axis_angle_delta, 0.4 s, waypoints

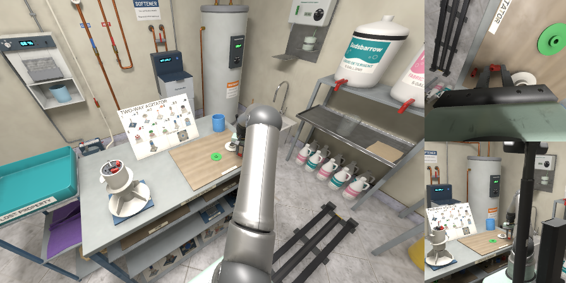R 516 -414 48, 0 -1 -100, 81 58 0, 24. Base. Camera 5 104 736, 64 -41 -65, -54 -84 0

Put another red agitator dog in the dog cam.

position: 0.8 10.8 9.4; rotation: 0.00 0.01 1.00 28.1; gripper: 0.0
base: 0.0 0.0 0.0
